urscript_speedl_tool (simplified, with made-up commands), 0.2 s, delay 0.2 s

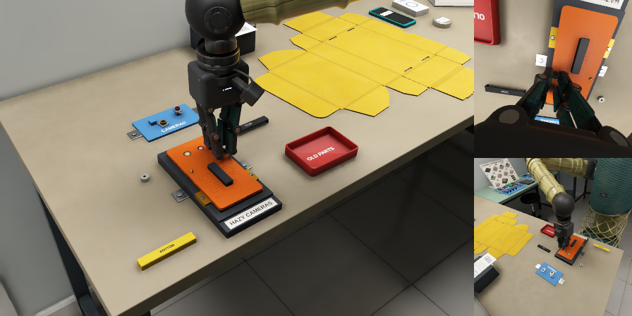R -23 485 624, 1 100 0, -87 1 -49, 13. Base. Camera 536, 1 64 77, 100 -1 0

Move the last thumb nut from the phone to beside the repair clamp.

speedl(in_tool([0.006, 0.028, -0.015, 0.01, 0.00, -1.73]), a=5)
rq_move(235)
set_base([0.000, 0.000, 0.00])
